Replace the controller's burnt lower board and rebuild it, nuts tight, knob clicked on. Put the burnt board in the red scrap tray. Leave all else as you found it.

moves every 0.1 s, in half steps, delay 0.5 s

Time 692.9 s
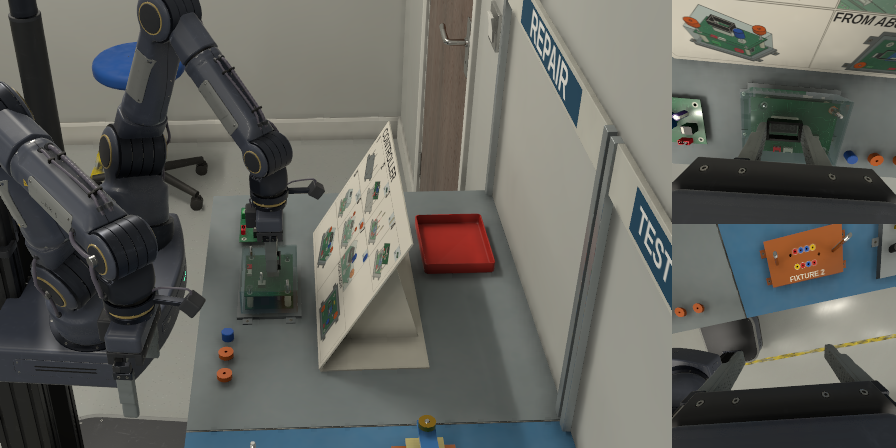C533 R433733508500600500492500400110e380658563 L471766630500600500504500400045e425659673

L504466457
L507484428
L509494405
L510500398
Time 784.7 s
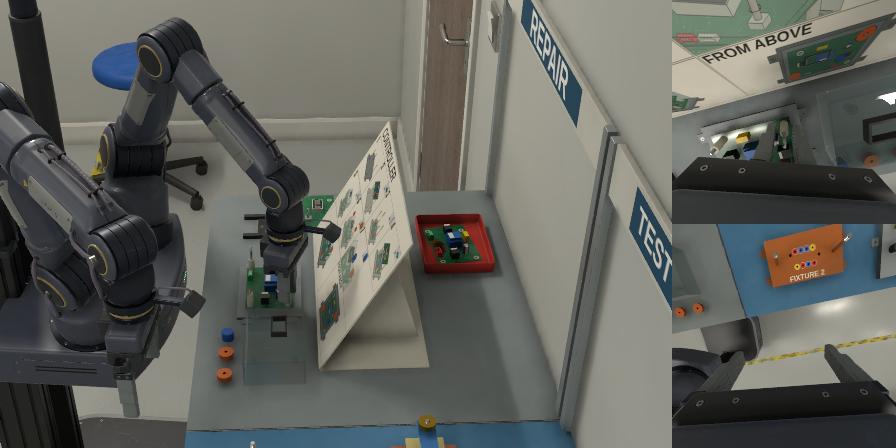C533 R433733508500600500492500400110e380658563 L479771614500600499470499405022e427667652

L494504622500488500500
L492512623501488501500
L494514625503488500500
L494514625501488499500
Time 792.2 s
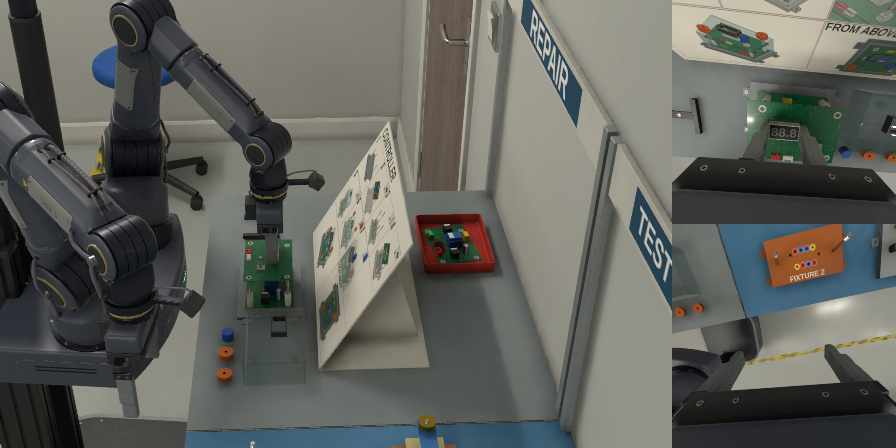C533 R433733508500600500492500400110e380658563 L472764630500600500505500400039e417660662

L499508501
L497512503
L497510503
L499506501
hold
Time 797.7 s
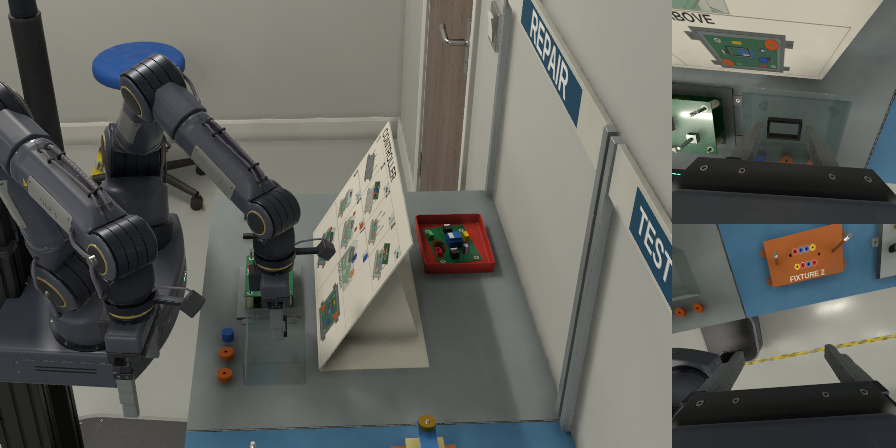C533 R433733508500600500492500400110e380658563 L476770584500600500504500400058e424678632

L499500501500500500500
hold
L497500503
hold
hold
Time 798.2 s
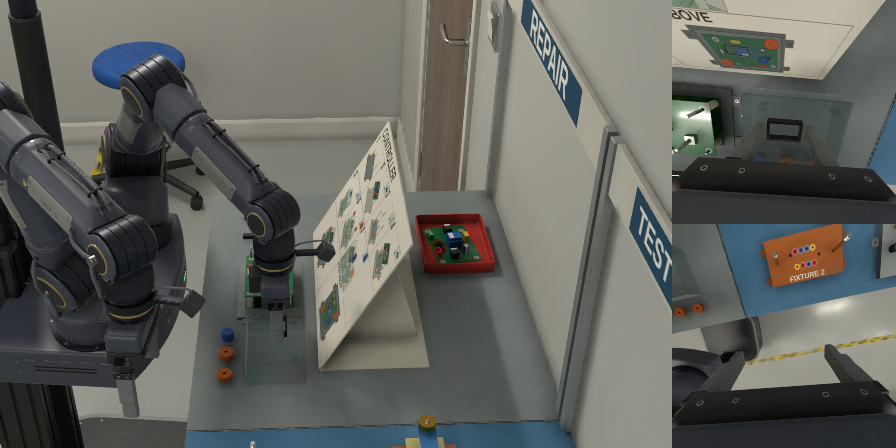C533 R433733508500600500492500400110e380658563 L476770584500600499504499400058e424678633

hold
L497476503
L499452504
L499434513
L495426526
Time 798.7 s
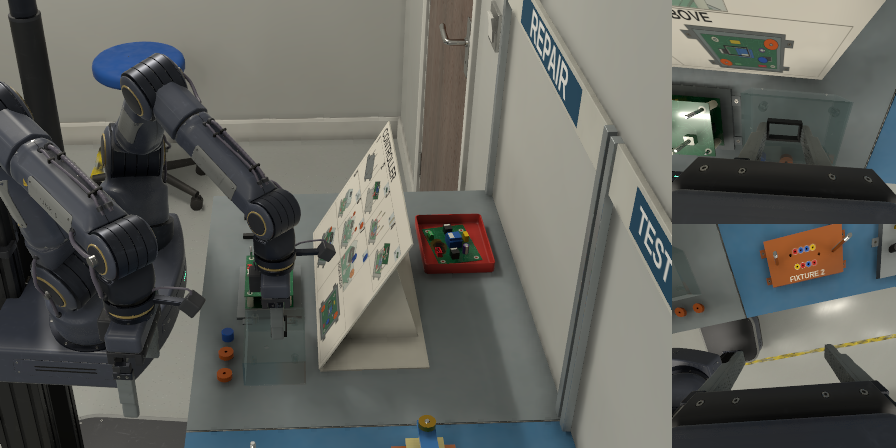C533 R433733508500600500492500400110e380658563 L476770584500600499504499400045e424678633

L493414537e476464538
L492410550
L490438575
L488474598
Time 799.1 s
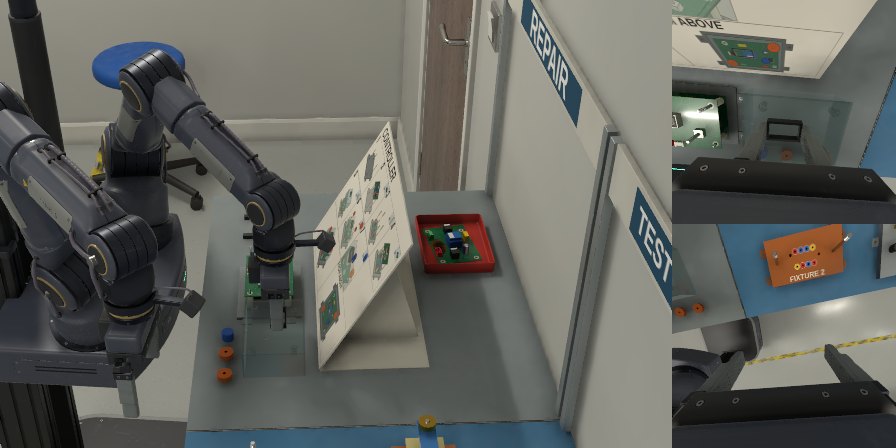C533 R433733508500600500492500400110e380658563 L476762585500600500504500400045e423675635

L488494611
L486498612
L486502607
L487508597
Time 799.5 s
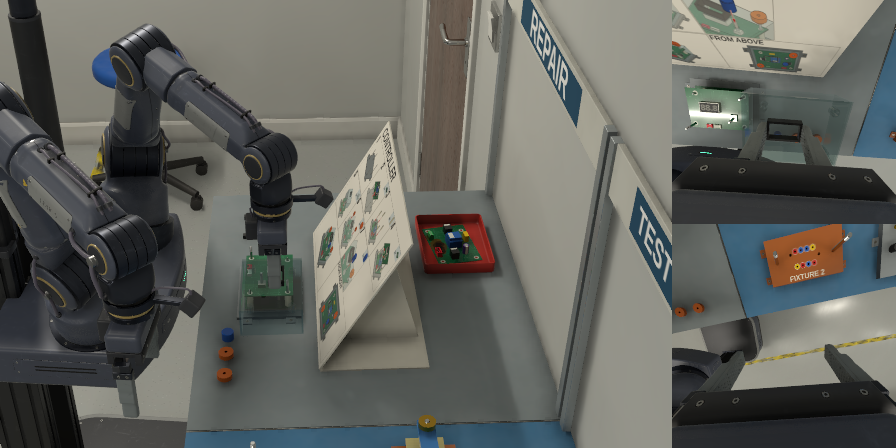C533 R433733508500600500492500400110e380658563 L475746599500600499504499400045e418666646

L490518575e489490539
L494526548
L495518523
hold
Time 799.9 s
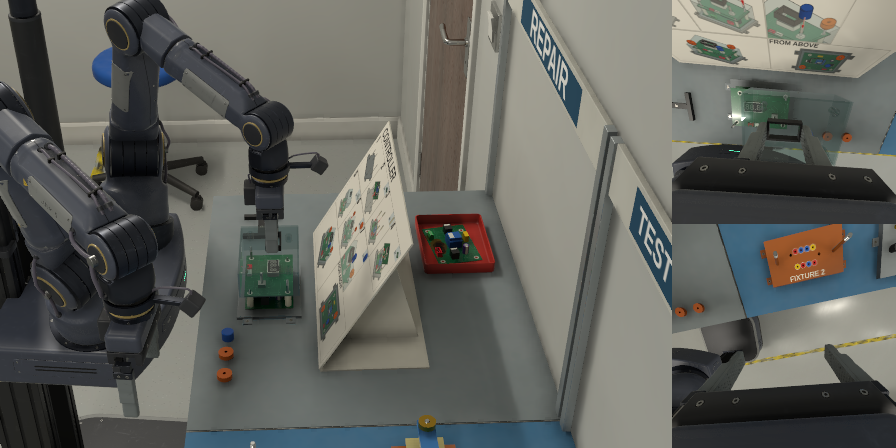C533 R433733508500600500492500400110e380658563 L473746619500600499504499400045e414659663

hold
L499506501
L499518501
L499532501500498500500
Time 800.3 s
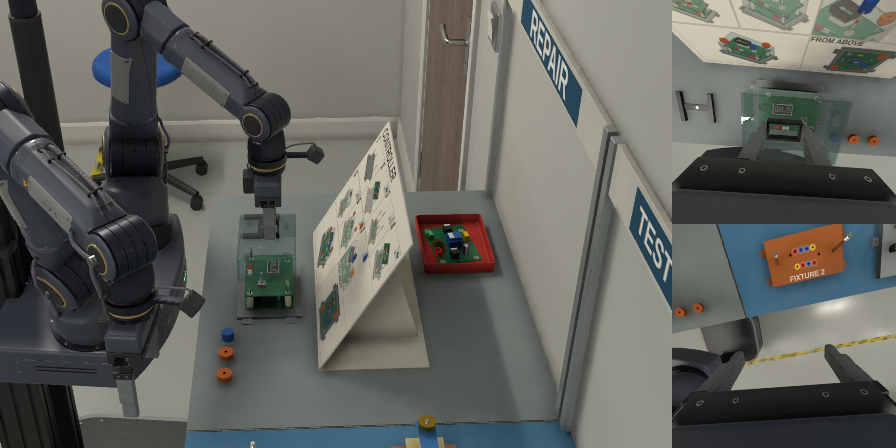C533 R433733508500600500492500400110e380658563 L471751630500600500504500400045e412657669

L499538501
L500532503
L499524504
L497516503
L499508501
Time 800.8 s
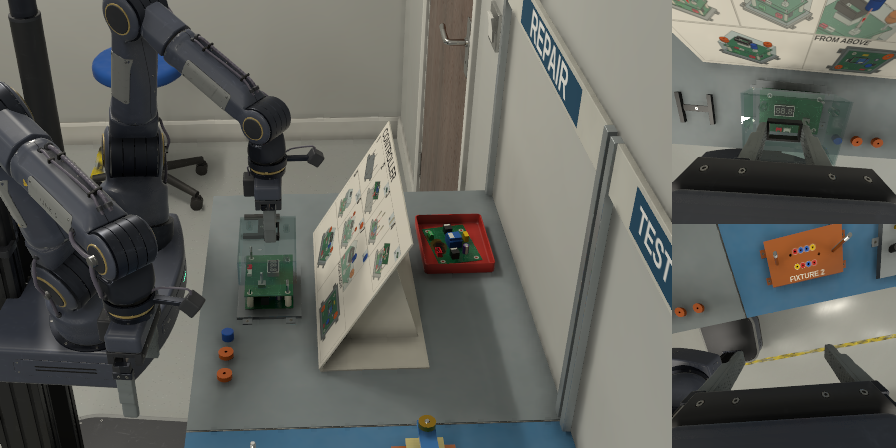C533 R433733508500600500492500400110e380658563 L471753630500600500504500400045e413658667

L499508501
L499510501
hold
hold
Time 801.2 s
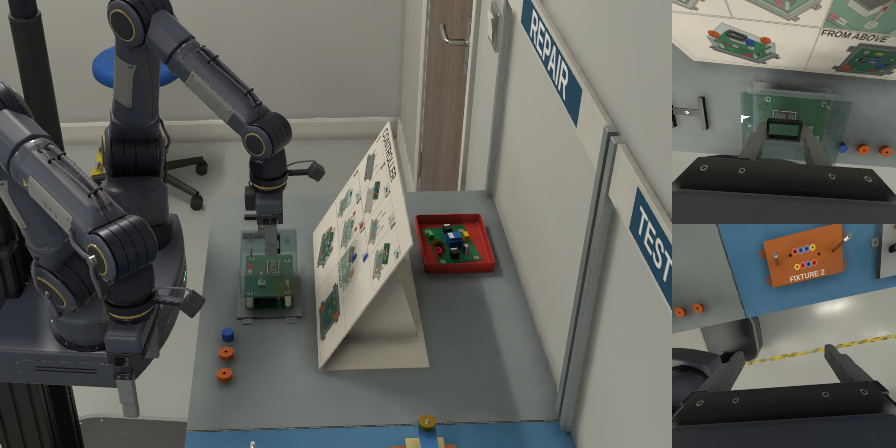C533 R433733508500600500492500400110e380658563 L472761631500600500504500400045e415659664

L497498503
hold
L499500501
L499512501
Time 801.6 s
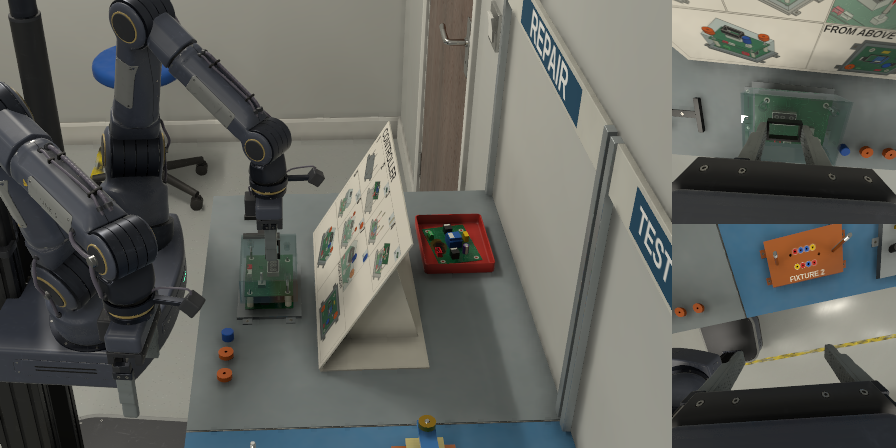C533 R433733508500600500492500400110e380658563 L472763630500600500504500400045e416659663

L499524501
L497524503
L499516501
L497510503
L500506503
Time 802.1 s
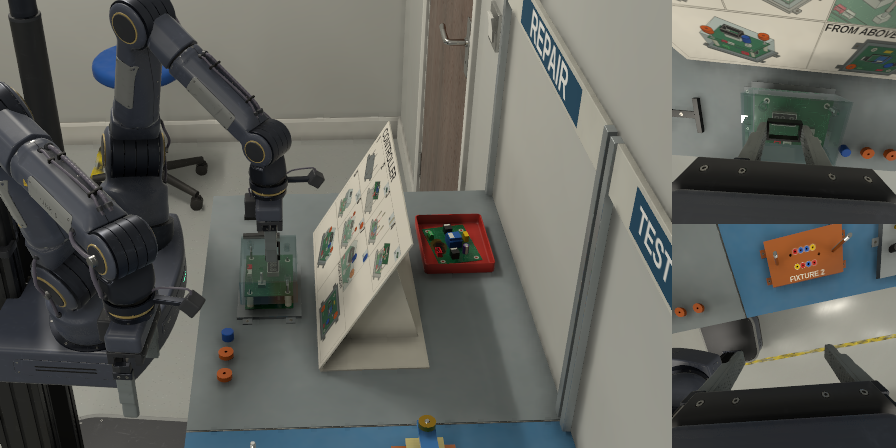C533 R433733508500600500492500400110e380658563 L471765630500600500505500400045e417659663

L500502503
L499500501
hold
L497500503500500500500
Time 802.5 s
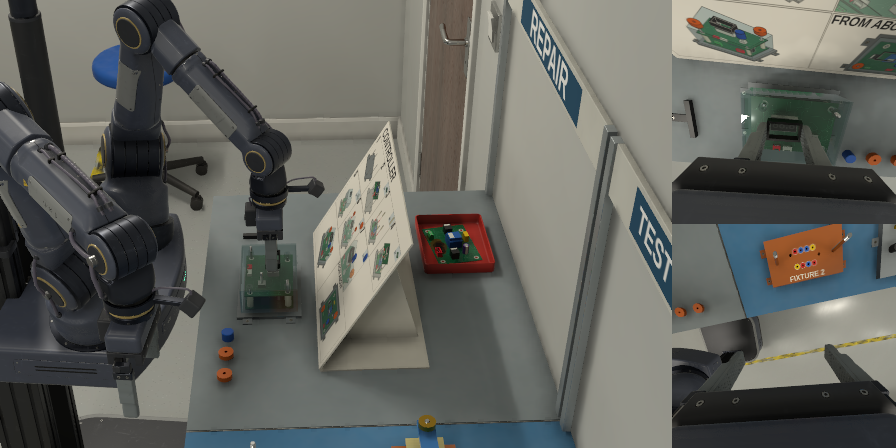C533 R433733508500600500492500400110e380658563 L471768630500600500504500400045e418660661

hold
hold
L499500501500500500513
hold
hold
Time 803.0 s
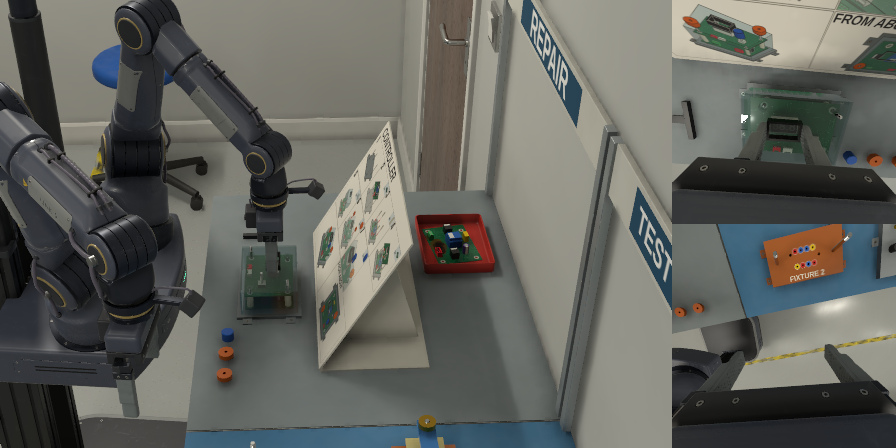C533 R433733508500600500492500400110e380658563 L472769630500600499504499400045e419660661

hold
hold
hold
hold
hold
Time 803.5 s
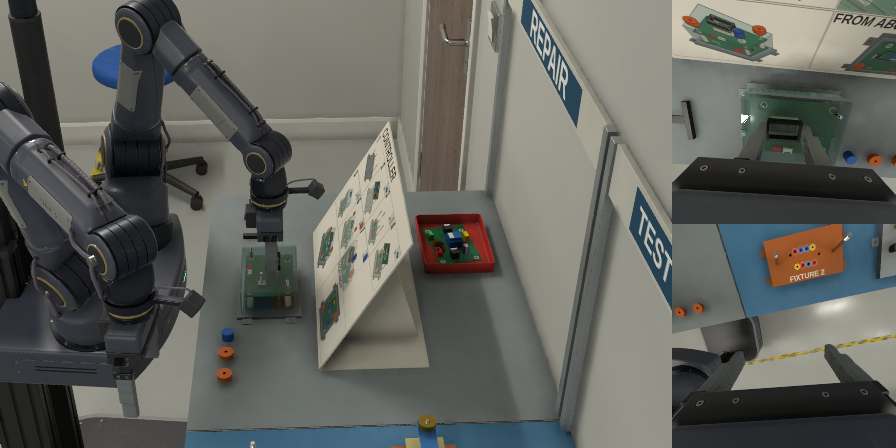C533 R433733508500600500492500400110e380658563 L472769630500600499504499400055e419660661

L497476503
L496456499500500500480
L490454475
L484466447
L478480420
L473490402e485518440
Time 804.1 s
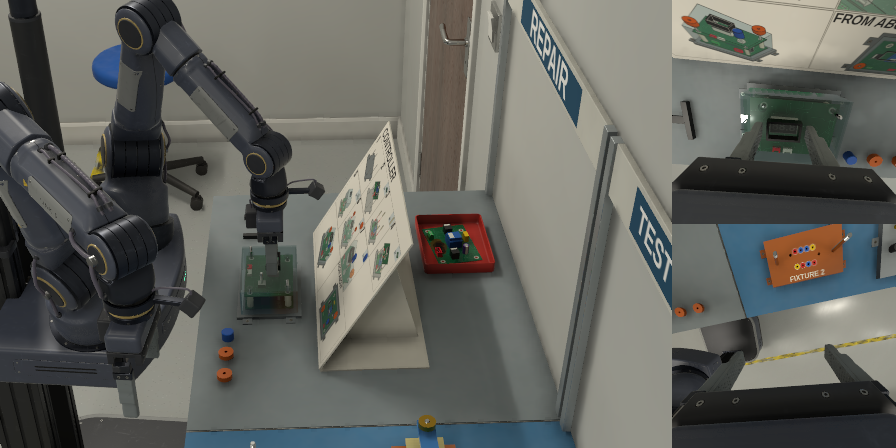C533 R433733508500600500492500400110e380658563 L471767630500600499504499400058e418660662

L469498395
L467502394
L472518398
L473534405
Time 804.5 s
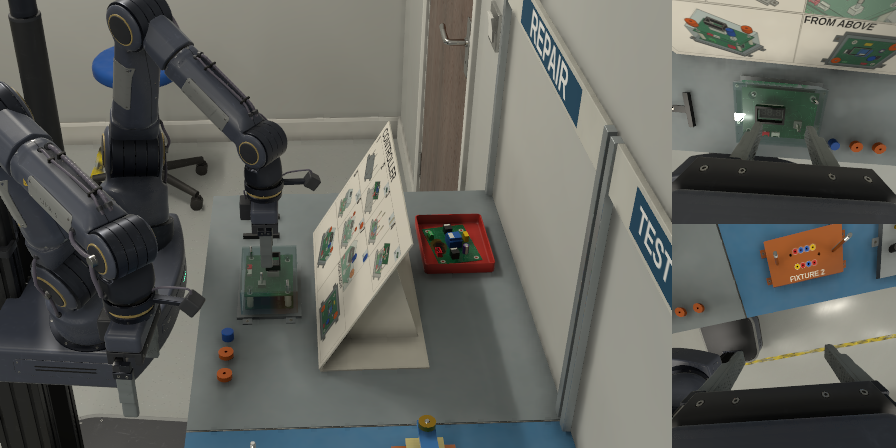C533 R433733508500600500492500400110e380658563 L469760620500600500504500400047e414660659

L472542403
L473542405
L475544412
L477544419
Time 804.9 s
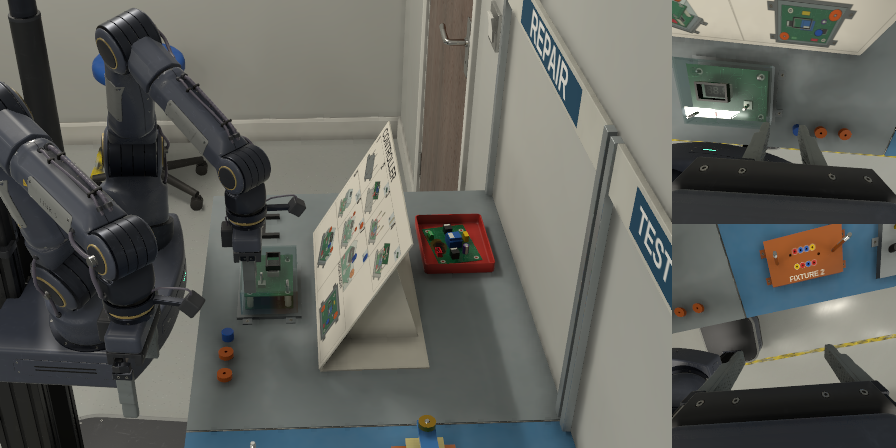C533 R433733508500600500492500400110e380658563 L462761597500600500504500400038e412666645

L482542440
L487538461
L494522480
hold
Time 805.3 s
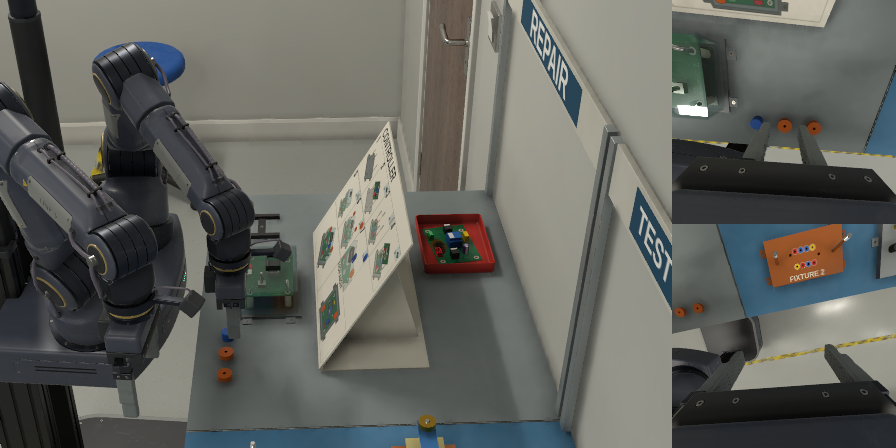C533 R433733508500600500492500400110e380658563 L457771576500600500504500400038e412677630

hold
hold
L500514503
L500526503501502499500e497516486
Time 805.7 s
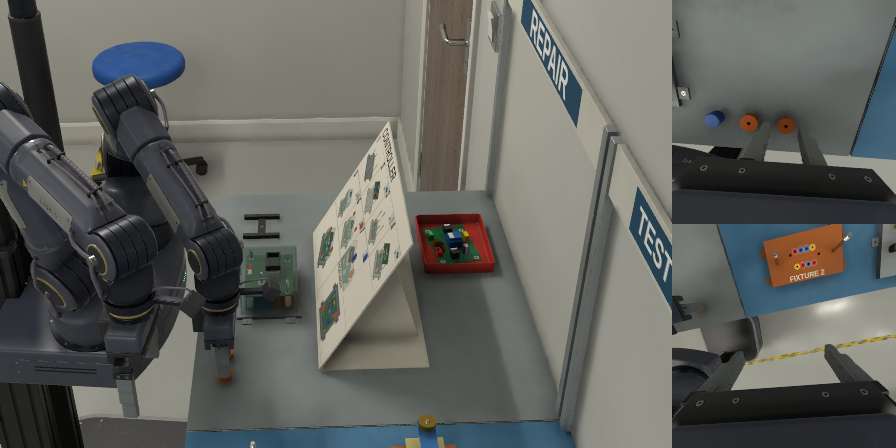C533 R433733508500600500492500400110e380658563 L454778566500600500504500400038e413684623

L500526503
L499514501500500500500
hold
hold
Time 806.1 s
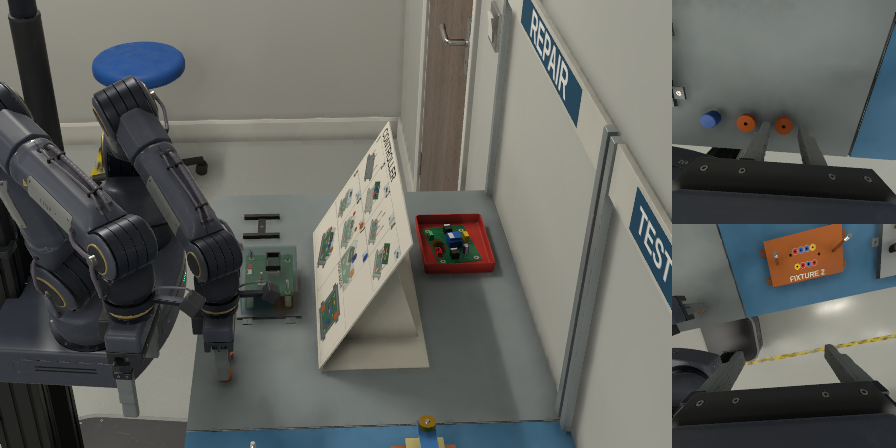C533 R433733508500600500492500400110e380658563 L454779566500600499504499400038e413684623

L499498501500500500476
hold
hold
hold
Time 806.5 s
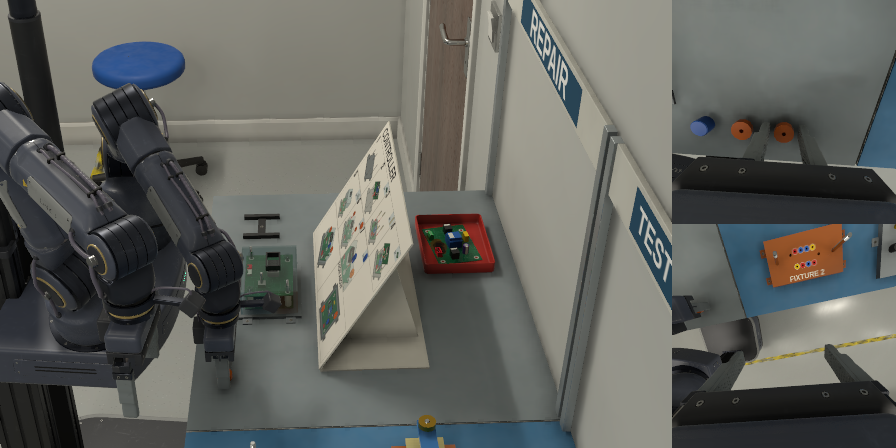C533 R433733508500600500492500400110e380658563 L454783566500600500504500400038e413686621

hold
hold
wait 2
L497478503
L500456506499494499500
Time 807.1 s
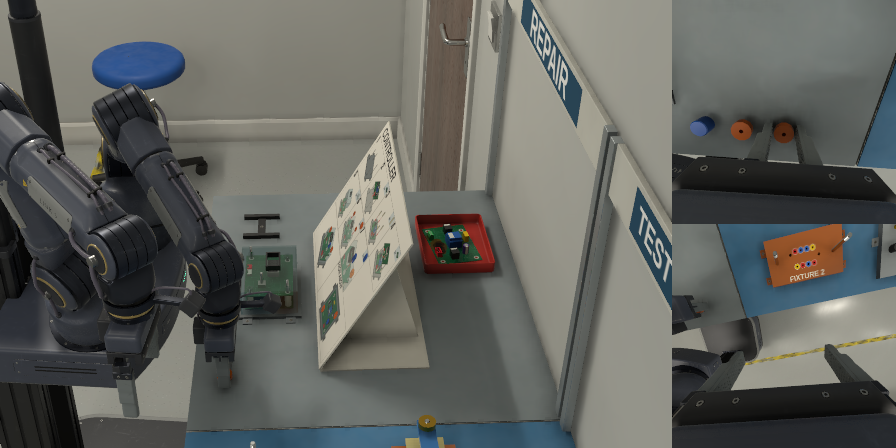C533 R433733508500600500492500400110e380658563 L454783566500600500504500400026e413686621

L508446521499466499500
L520446543500436500500
L534450567500408500500
L543456583500394500500
L545460590500388500500e483476522
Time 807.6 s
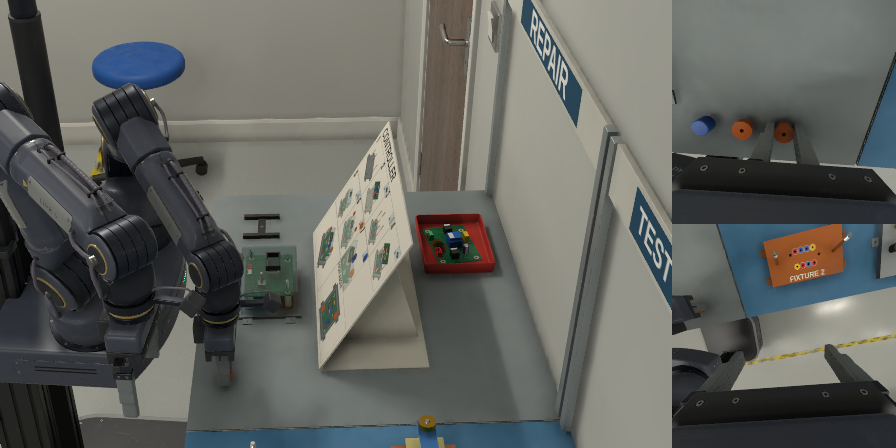C533 R433733508500600500492500400110e380658563 L454781566500600500504500400025e412684623

L546462594500384500500e482482516
L546464594500386500500e488486513
L546466594500386500500e493490510
L546480592500388500500e500498503
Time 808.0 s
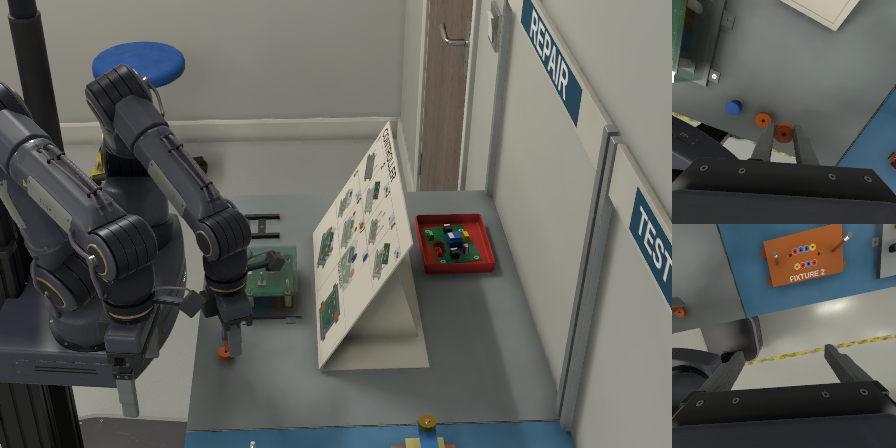C533 R433733508500600500492500400110e380658563 L460770577501600500555499416025e409677629

L543494586500396500500e507506495
L532512562500418500500
L520524543501438499500
L509520522501468499500
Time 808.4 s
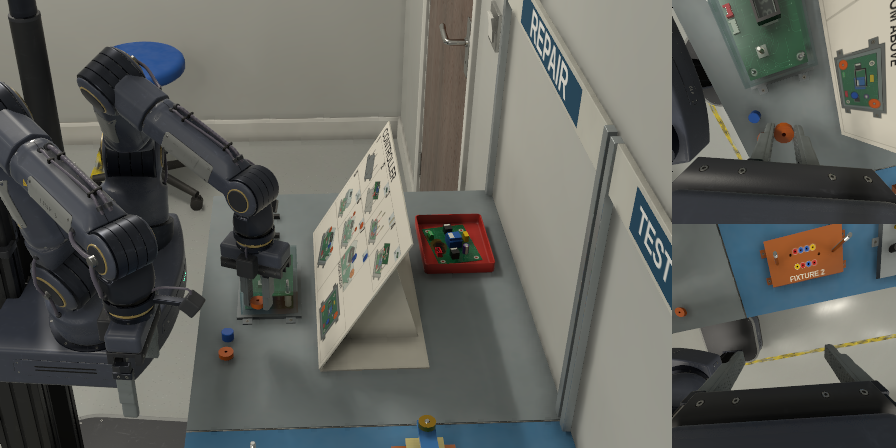C533 R433733508500600500492500400110e380658563 L470762596500600499599500486025e406674632

L502506507500488500500
hold
hold
L497504503500502500500
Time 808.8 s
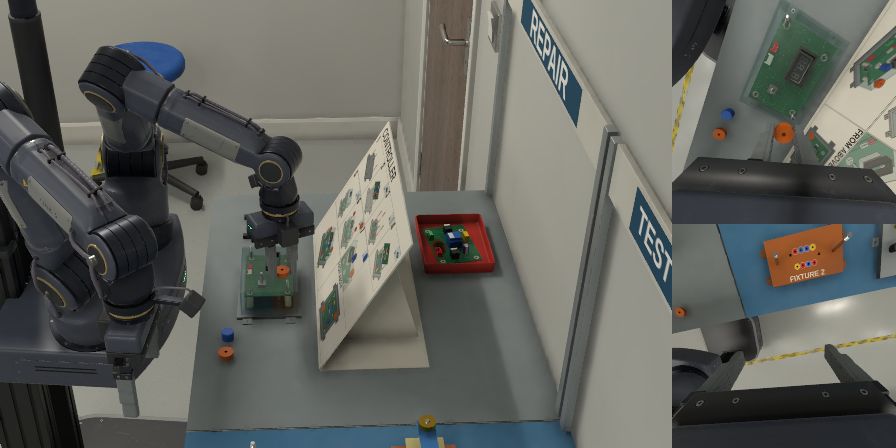C533 R433733508500600500492500400110e380658563 L479762612500600499585501553025e408676631

L497508503
L499512504
L497512503
L499506501
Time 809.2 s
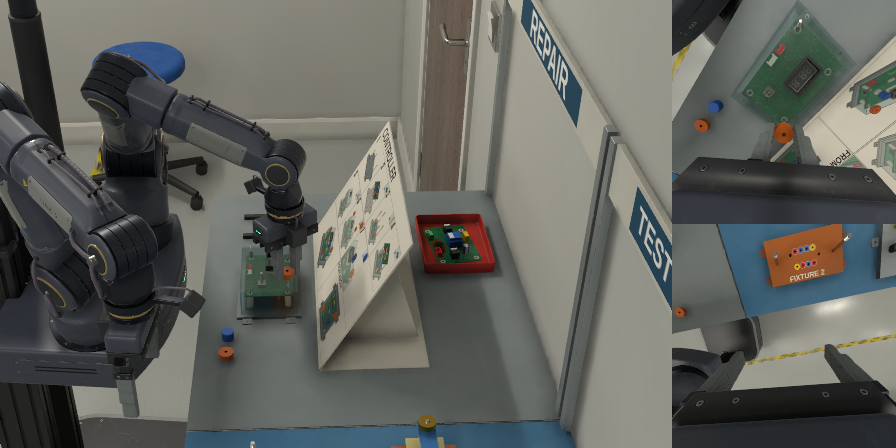C533 R433733508500600500492500400110e380658563 L479764613500600500579500561025e408676630

L499502501
hold
hold
L499504501500454500500
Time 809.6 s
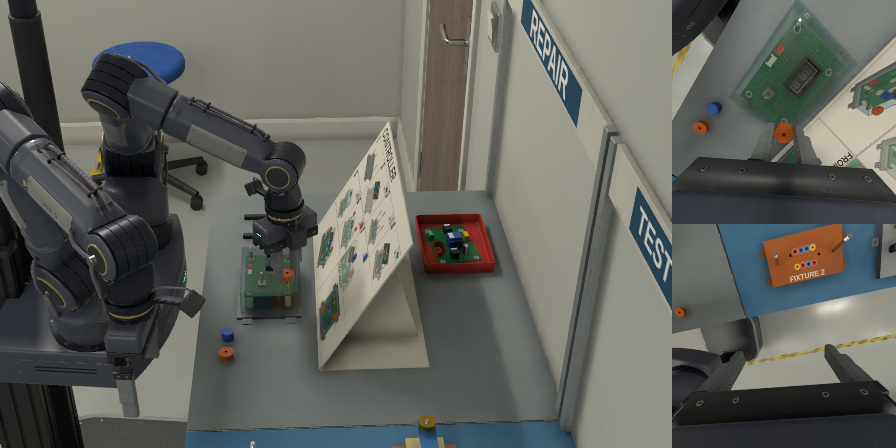C533 R433733508500600500492500400110e380658563 L479766614500600500580500561025e409677630

L499510501500422500500
L499508501500484500500
L500502503500570500500
L500502503500610500500e520474532
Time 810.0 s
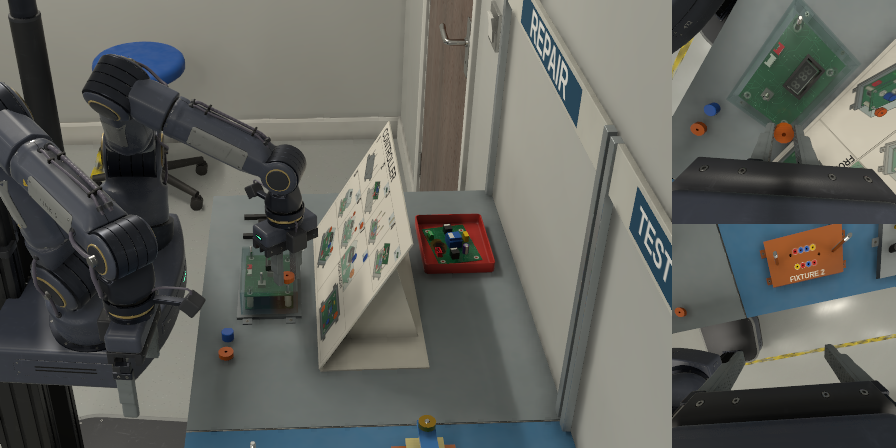C533 R433733508500600500492500400110e380658563 L479767614500600500577500564025e409677629

L500502503500618500500
L500502503500620500500
L500502503500620500500
L500502503500622500500
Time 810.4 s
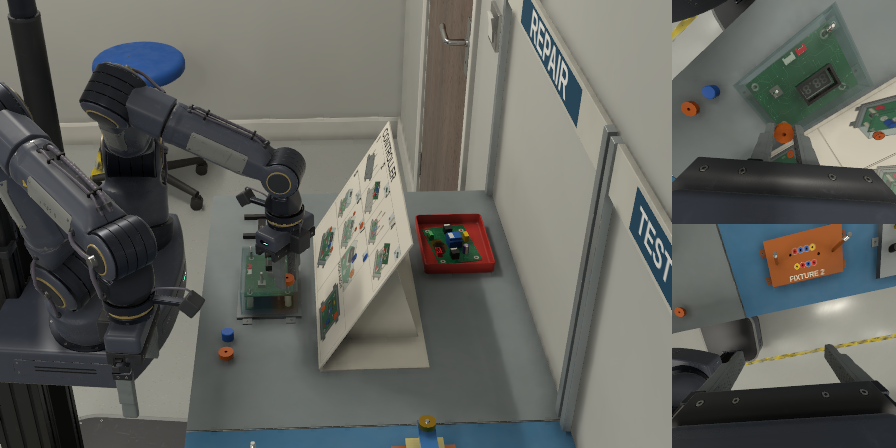C533 R433733508500600500492500400110e380658563 L479768613500600500575500566026e409678629

L500502503500622500500e528480537
L500502503500618500500
L499502501500620500500
L499502501500622500500
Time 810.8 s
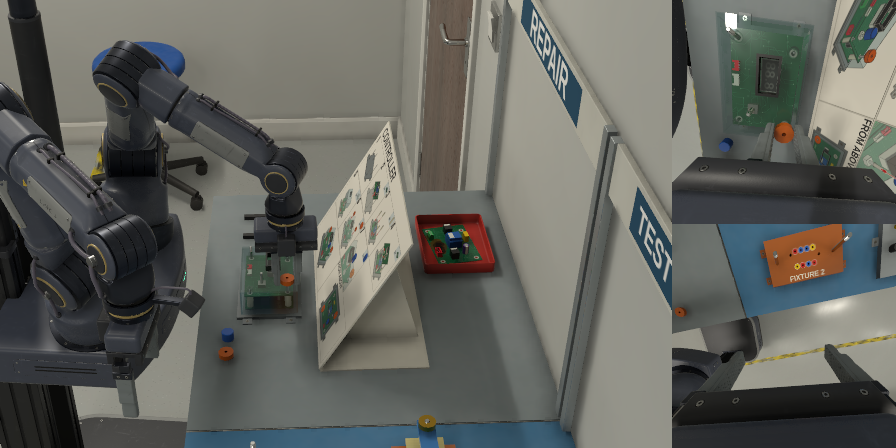C533 R433733508500600500492500400110e380658563 L479768614500600500599500486026e415672637

L499502501500620500500
L499502501500620500500
L499502501500620500500e528496534
L499502501500620500500
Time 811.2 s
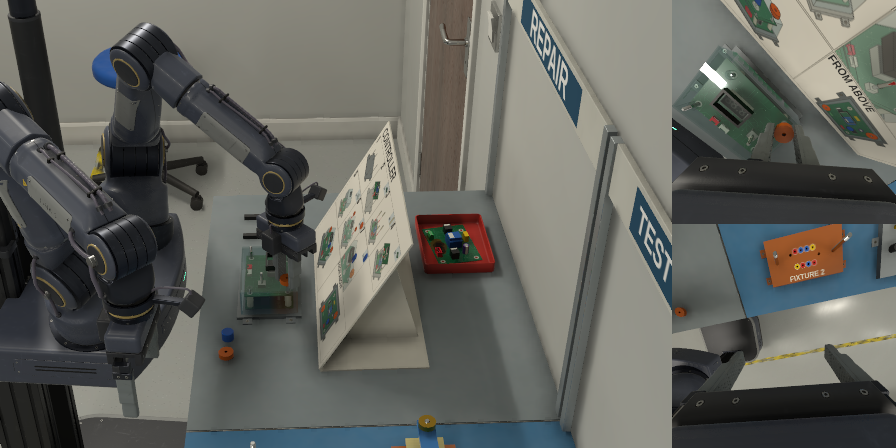C533 R433733508500600500492500400110e380658563 L480768613500600500542500409026e421668645

L499502501500622500500
L499502501500624500500
L499502501500620500500e528502529
L499502501500620500500
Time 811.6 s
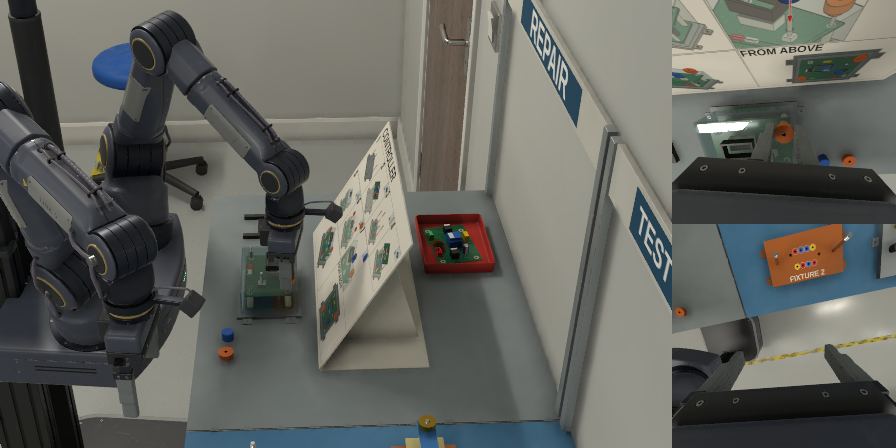C533 R433733508500600500492500400110e380658563 L480768613500600500467500405026e428666653

L497502503500622500500
L497502503500620500500
L497502503500620500500
L497502503500620500500
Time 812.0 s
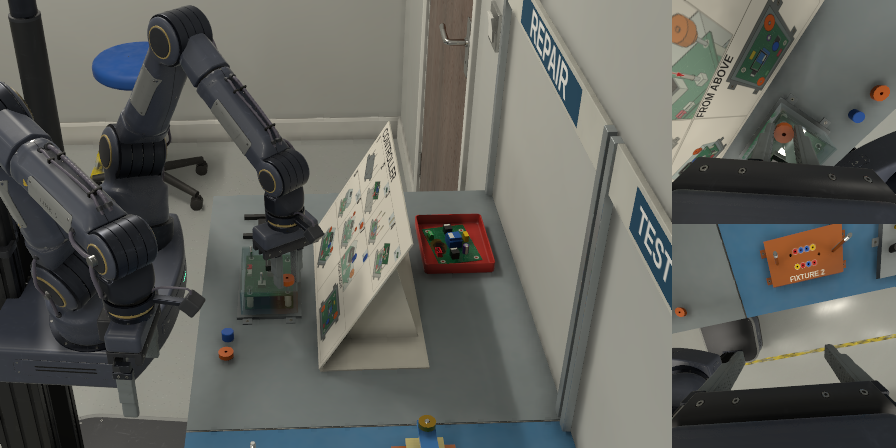C533 R433733508500600500492500400110e380658563 L479768613500600500406500465026e434666660

L497502503500622500500e526510524
L499502504500622500500
L499502504500620500500
L500502503500622500500
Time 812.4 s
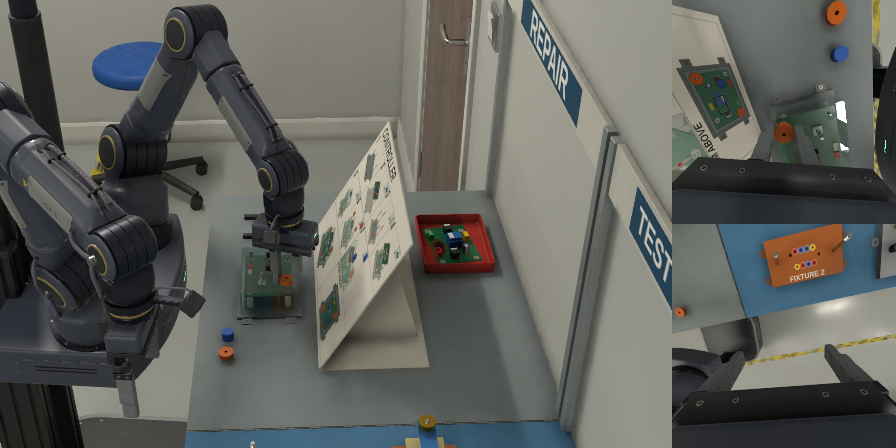C533 R433733508500600500492500400110e380658563 L479768613500600500413500550026e440667667

L500502503500620500500
L500502503501618499500
L500502503501614499500e523514516
L500502503500590500500
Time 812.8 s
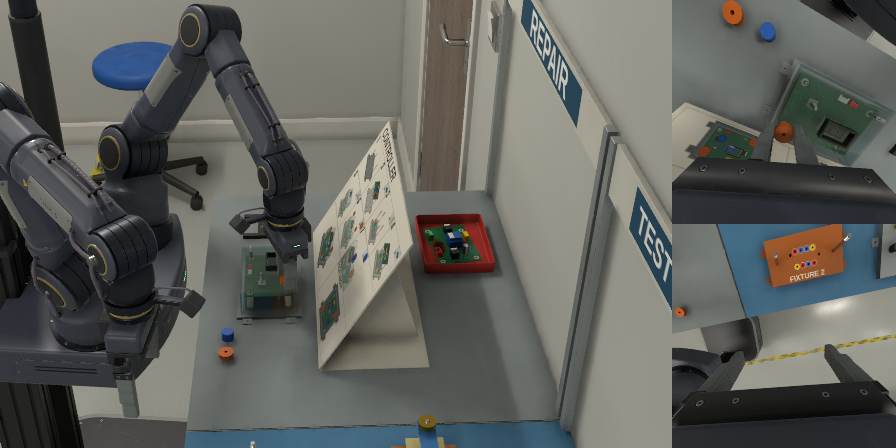C533 R433733508500600500492500400110e380658563 L479768613500600500484500599026e446670673

L500502503500556500510
L500502503500528500508
L500502503500512500500
hold
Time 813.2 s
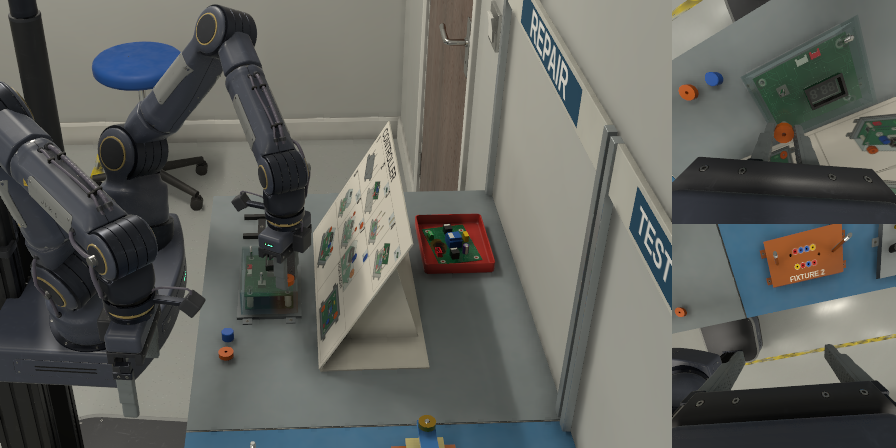C533 R433733508500600500492500400110e380658563 L479768614500600500571500571025e452673678

L499498501
hold
hold
hold
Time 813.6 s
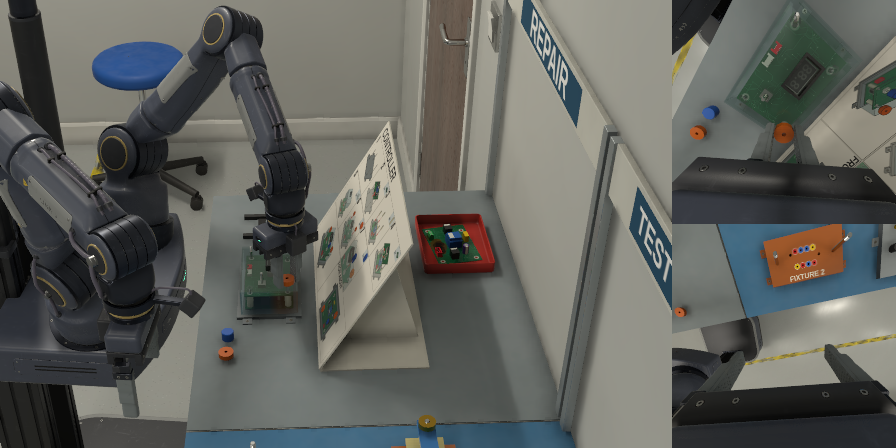C533 R433733508500600500492500400110e380658563 L479768614500600500582500557035e454674679

hold
hold
L499498501500452500500
L499498501500402500500
L497496500500384500500
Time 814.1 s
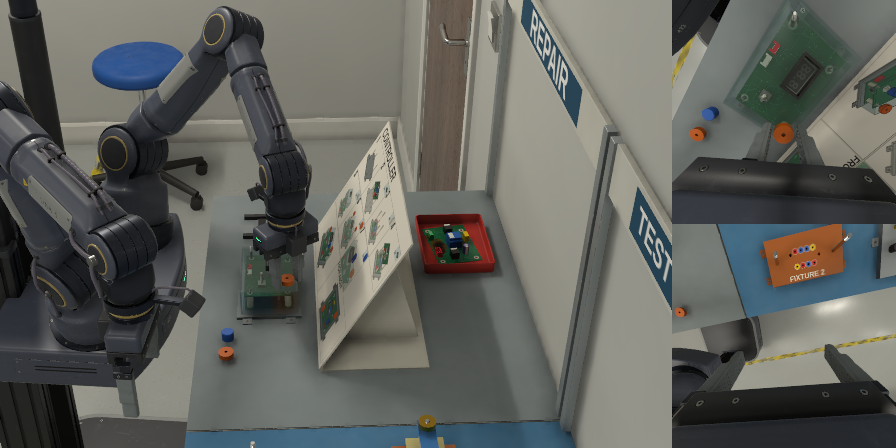C533 R433733508500600500492500400110e380658563 L479768614500600500582500557033e454674679

L499498501500382500500
L499500501500384500500
L499500501500382500500e468484473
L499498501500380500500
L497496503501382499500
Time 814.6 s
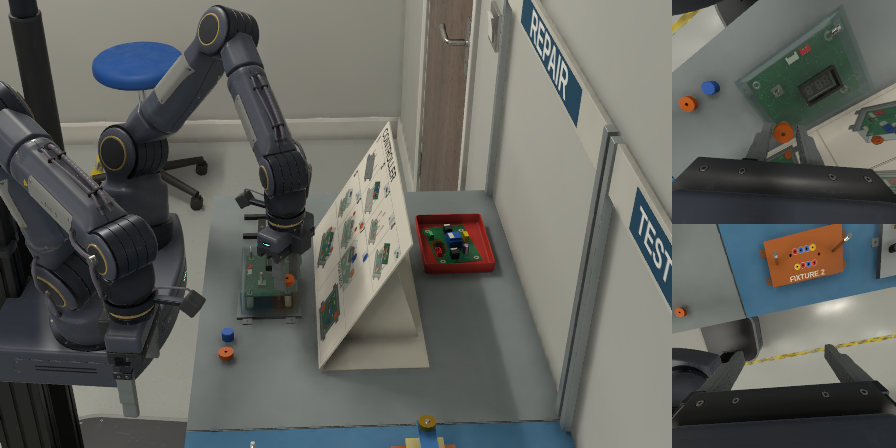C533 R433733508500600500492500400110e380658563 L479768613500600500538500592033e450672676

L497498503501384499500
L499500501500382500500
L499500501500382500500
L499498501500384500500e469492469
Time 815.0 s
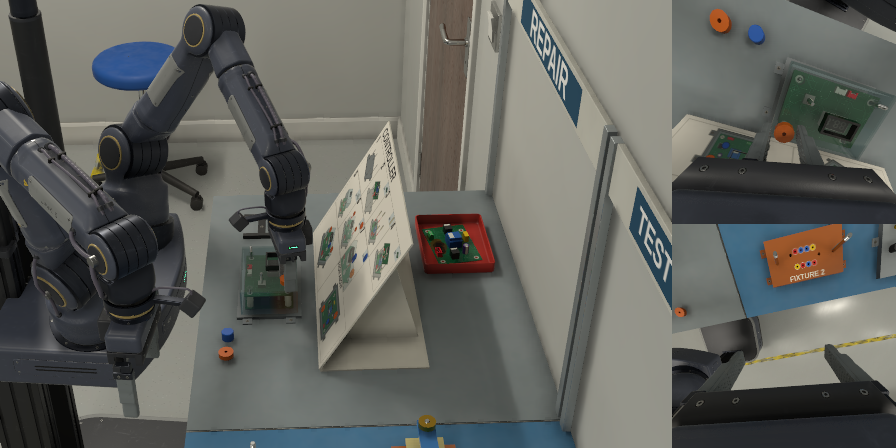C533 R433733508500600500492500400110e380658563 L479768613499600500453500588033e444669670

L497498503500384500500
L497498503500384500500
L499500501500384500500
L499500501500384500500
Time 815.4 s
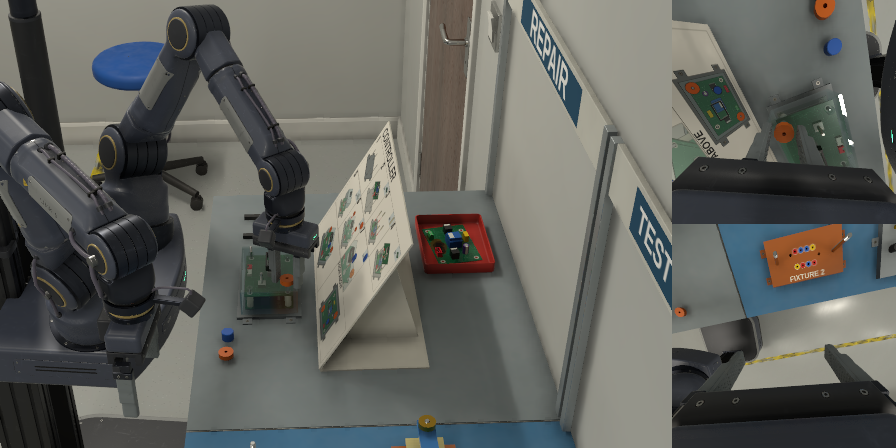C533 R433733508500600500492500400110e380658563 L479768613500600500400500509033e438667665

L499498501500382500500
L497498503500384500500e464504462
L497500503500384500500
L499500501500384500500
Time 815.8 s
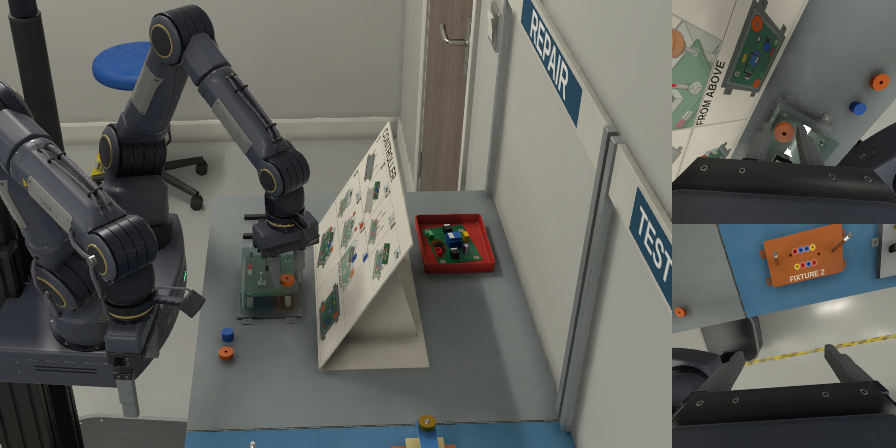C533 R433733508500600500492500400110e380658563 L479768613500600500422500437033e432666658

L499498501500382500500
L499498501500384500500
L497500503500382500500
L499500501500382500500e467518456
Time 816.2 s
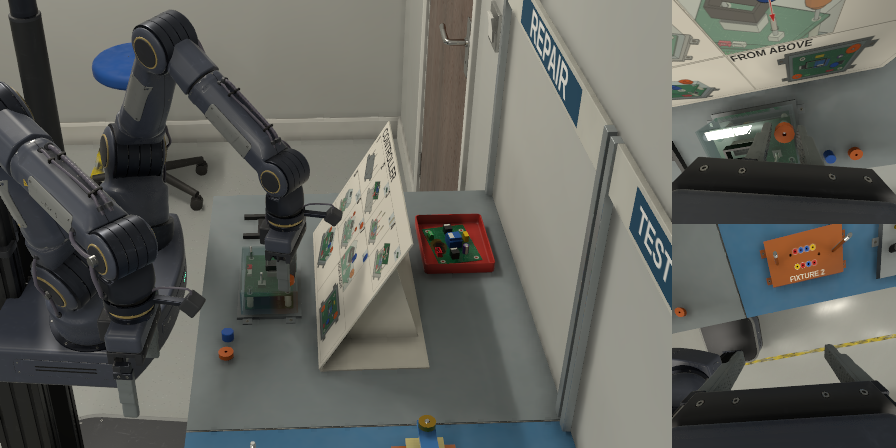C533 R433733508500600500492500400110e380658563 L479768613500600500498500400033e425667651

L499498501500382500500
L499498501501384499500
L499500504501382499500
L497500503500382500500
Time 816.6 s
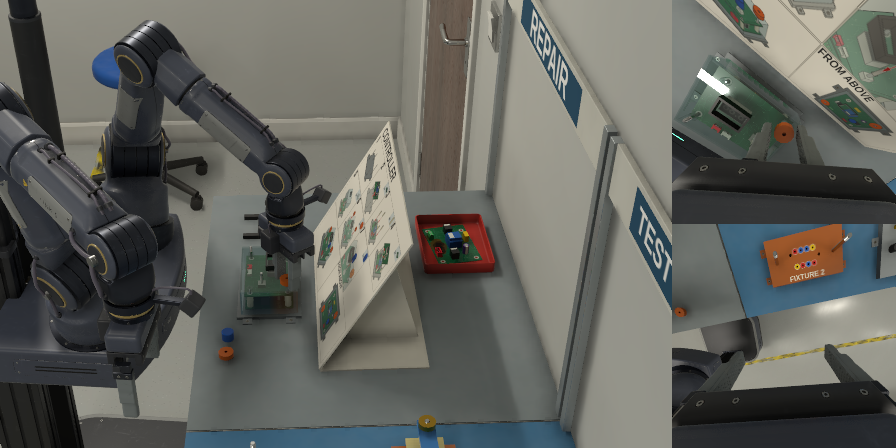C533 R433733508500600500492500400110e380658563 L479768613500600500576500435033e419669643

L497498503499382499500
L499498501499388499500e476534459
L499500501500412500500
L499500501500444500481
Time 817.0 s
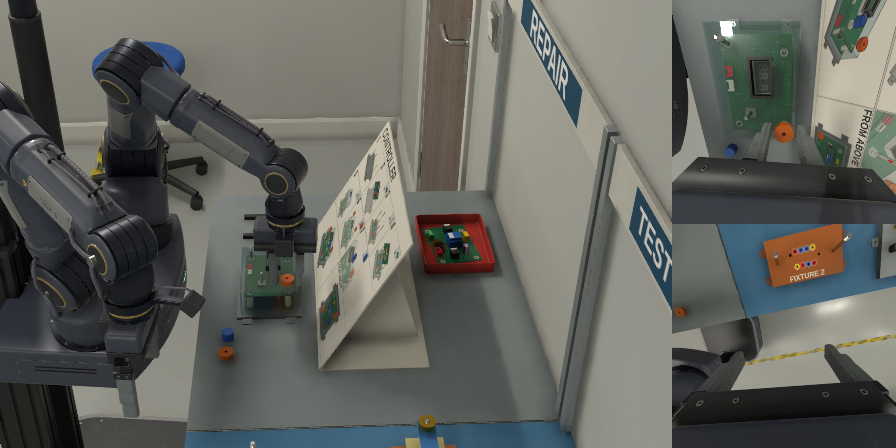C533 R433733508500600500492500400110e380658563 L479768614500600500596500528033e413674634

L500498503500474500500
hold
hold
hold
